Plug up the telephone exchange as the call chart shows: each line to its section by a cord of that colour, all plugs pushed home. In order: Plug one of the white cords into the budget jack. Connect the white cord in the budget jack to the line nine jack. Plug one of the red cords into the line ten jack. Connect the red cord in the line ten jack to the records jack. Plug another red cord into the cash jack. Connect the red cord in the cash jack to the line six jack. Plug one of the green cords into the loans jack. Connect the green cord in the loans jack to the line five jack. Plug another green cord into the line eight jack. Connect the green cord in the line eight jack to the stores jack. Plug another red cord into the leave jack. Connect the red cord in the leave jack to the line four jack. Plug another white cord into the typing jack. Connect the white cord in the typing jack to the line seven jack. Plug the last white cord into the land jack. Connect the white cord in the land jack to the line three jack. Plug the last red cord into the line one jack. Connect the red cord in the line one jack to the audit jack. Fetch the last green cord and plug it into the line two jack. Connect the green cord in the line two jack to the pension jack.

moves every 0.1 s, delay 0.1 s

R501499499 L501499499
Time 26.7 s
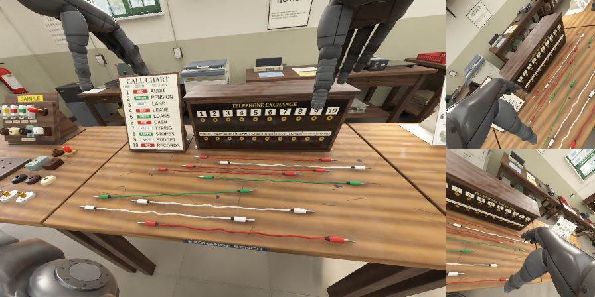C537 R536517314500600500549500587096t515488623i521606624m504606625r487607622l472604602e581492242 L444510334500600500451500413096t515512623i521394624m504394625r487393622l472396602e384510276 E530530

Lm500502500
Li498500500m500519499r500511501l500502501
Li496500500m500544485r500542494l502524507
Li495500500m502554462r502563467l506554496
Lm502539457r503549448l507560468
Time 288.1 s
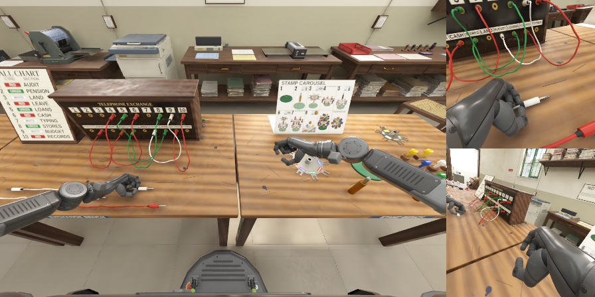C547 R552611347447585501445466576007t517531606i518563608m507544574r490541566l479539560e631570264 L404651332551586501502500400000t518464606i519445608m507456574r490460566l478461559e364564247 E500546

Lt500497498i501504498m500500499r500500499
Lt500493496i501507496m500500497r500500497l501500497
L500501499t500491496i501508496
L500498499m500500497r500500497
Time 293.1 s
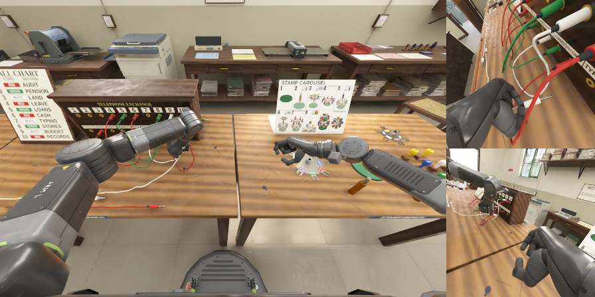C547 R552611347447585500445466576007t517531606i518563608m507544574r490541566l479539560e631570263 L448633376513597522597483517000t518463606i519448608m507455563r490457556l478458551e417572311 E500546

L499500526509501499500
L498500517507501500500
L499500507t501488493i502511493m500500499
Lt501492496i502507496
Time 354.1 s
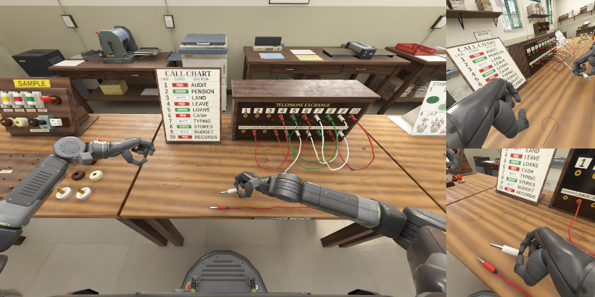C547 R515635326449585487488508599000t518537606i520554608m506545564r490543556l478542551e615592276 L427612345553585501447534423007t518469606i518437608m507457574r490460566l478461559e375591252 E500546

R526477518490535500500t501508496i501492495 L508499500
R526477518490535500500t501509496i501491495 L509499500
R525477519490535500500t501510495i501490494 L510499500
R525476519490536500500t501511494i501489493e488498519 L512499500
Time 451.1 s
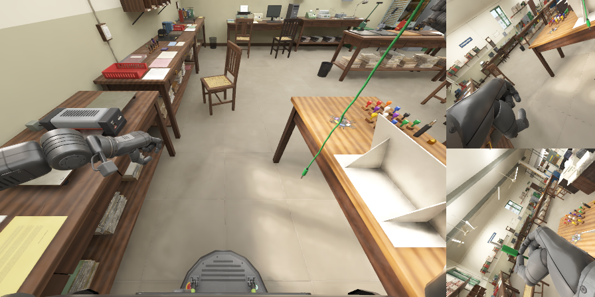C547 R579493343465479591593500536000t517537607i519552608m506545563r490543556l478542551e624561282 L438598337515596522446527420007t518469606i518437608m506457574r490460566l479461560e364546251 E500546

B502501501
B505500500
B509500500
B514500500
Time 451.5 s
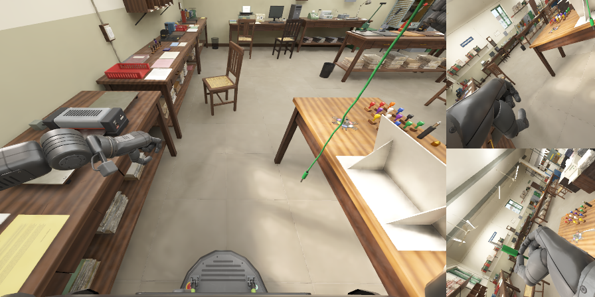C546 R579493343465479591593500536000t517537607i519552608m506545563r490543556l478542551e624561283 L438598337515596522445527421007t518469606i518437608m506457574r490460566l479461560e364546252 E500546

B519500500
B523500500
B527500500
B531500500
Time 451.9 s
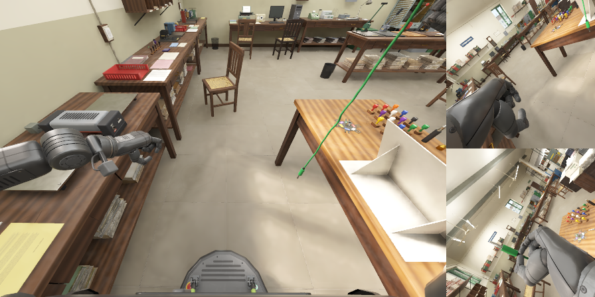C547 R579493343465479591593500536000t517537607i519552608m506545563r490543556l478542551e624561283 L438598337515596522445527420007t518469606i518437608m506457574r490460566l479461560e364546252 E500546

B535500500
B539500500
B543500500
B546500500
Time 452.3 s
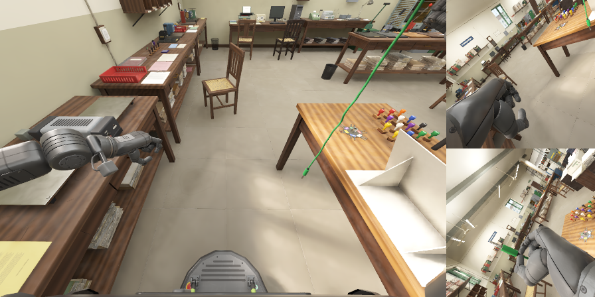C546 R579493343465479591593500536000t517537607i519552608m506545563r490543556l478542551e624561283 L438598337515596522445527421007t518469606i518437608m506457574r490460566l479461560e364546252 E500546

B549500500
B552500499
B556500499
B558500500
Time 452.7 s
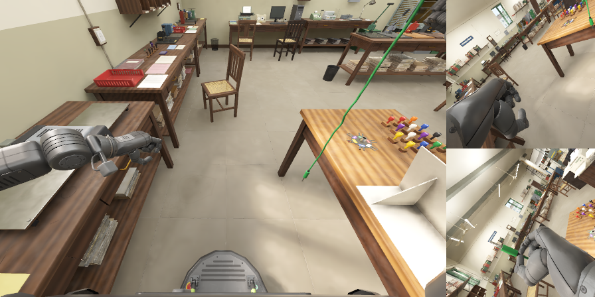C546 R579493343465479591593500536000t517537607i519552608m506545563r490543556l478542551e624561283 L438598337515596522445527421007t518469606i518437608m506457574r490460566l479461560e364546252 E500546

B560500500
B563500500
B566500500
B566500500
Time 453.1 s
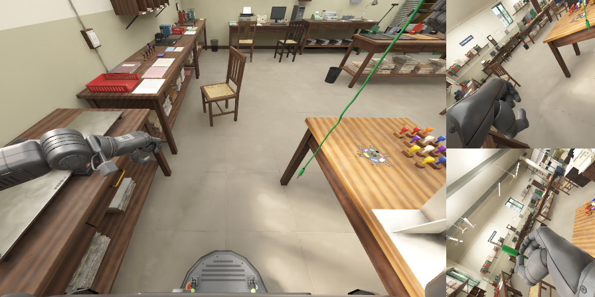C547 R579493343465479591593500536000t517537607i519552608m506545563r490543556l478542551e624561283 L438598337515596522446527420007t518469606i518437608m506457574r490460566l479461560e364546252 E500546

B568500500
B570500500
B570500500
B571500499
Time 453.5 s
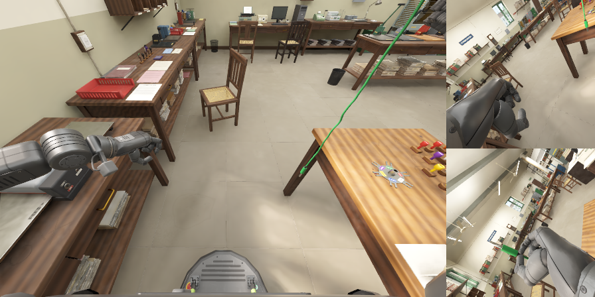C547 R579493343465479591593500536000t517537607i519552608m506545563r490543556l478542551e624561283 L438598337515596522445527420007t518469606i518437608m506457574r490460566l479461560e364546252 E500546

B571500499
B572500500
B572500500
B570500500
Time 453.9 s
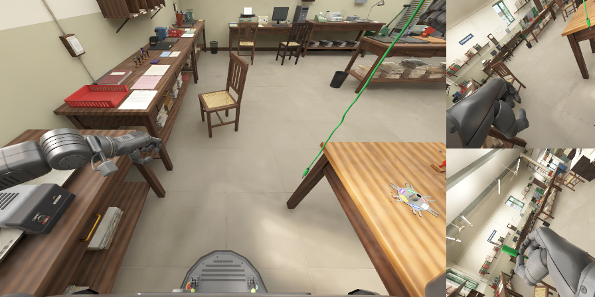C547 R579493343465480591593500536000t517537607i519552608m506545563r490543556l478542551e624561282 L438598337515596522445526420007t518469606i518437608m506457574r490460566l479461560e364546251 E500546

B570500500
B570500500
B567500499
B565500499
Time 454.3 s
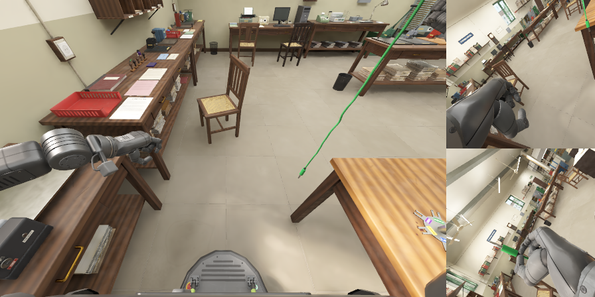C547 R579493343465479591593500536000t517537607i519552608m506545563r490543556l478542551e624561282 L438598337515596522445526420007t518469606i518437608m506457574r490460566l479461560e364546251 E500546

B563500500
B563500500
B559500500
B556500500
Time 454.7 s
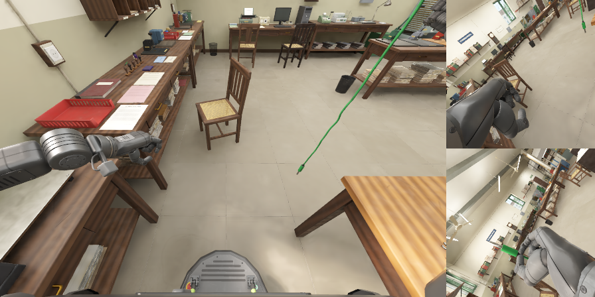C547 R579493343465479591593500536000t517537607i519552608m506545563r490543556l478542551e624561282 L438598337515596522445526420007t518469606i518437608m506457574r490460566l479461560e364546251 E500546

B553500500
B550500500
B548500500
B543500500
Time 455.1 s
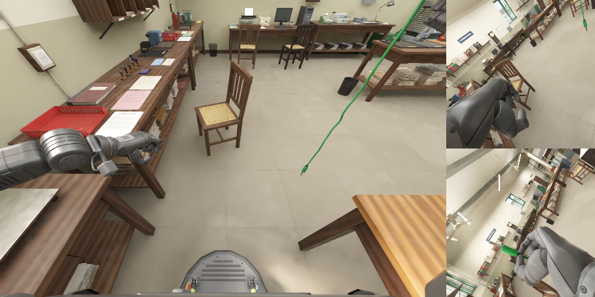C547 R579493343465479591593500536000t517537607i519552608m506545563r490543556l478542551e624561282 L438598337515596522445526420007t518469606i518437608m506457574r490460566l479461560e364546251 E500546

B540500500
B536500500
B533500500
B529500500
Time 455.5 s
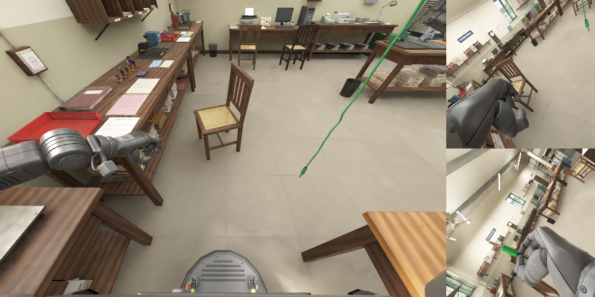C547 R579493343465480591593500536000t517537607i519552608m506545563r490543556l478542551e624561282 L438598337515596522445526420007t518469606i518437608m506457574r490460566l479461560e364546251 E500546

B524500500
B519500499
B516500499
B511500500
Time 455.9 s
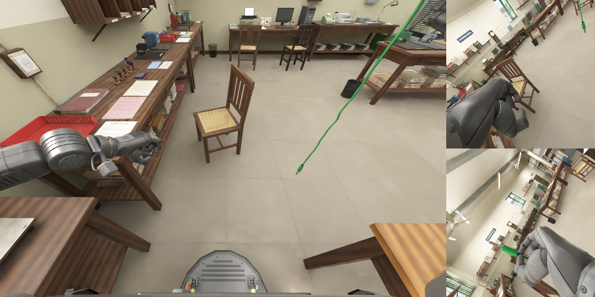C547 R579493343465479591593500536000t517537607i519552608m506545563r490543556l478542551e624561282 L438598337515596522445526420007t518469606i518437608m506457574r490460566l479461560e364546251 E500546

B507500501
hold
B502500499
B504500497
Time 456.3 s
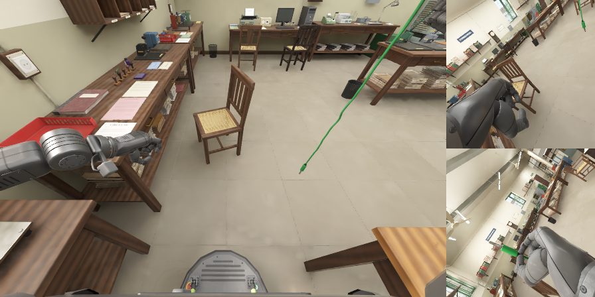C547 R579493343465479591593500536000t517537607i519552608m506545563r490543556l478542551e624561282 L438598337515596522445526420007t518469606i518437608m506457574r490460566l479461560e364546251 E500546

B508500494
B512500492
B515500491
B518500489
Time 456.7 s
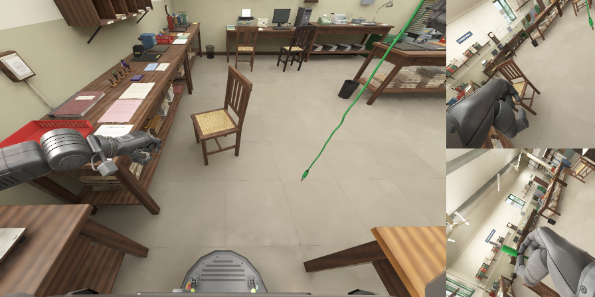C547 R579493343465479591593500536000t517537607i519552608m506545563r490543556l478542551e624561283 L438598337515596522446527420007t518469606i518437608m506457574r490460566l479461560e364546252 E500546

B521499487
B524499485
B527500484
B530500481
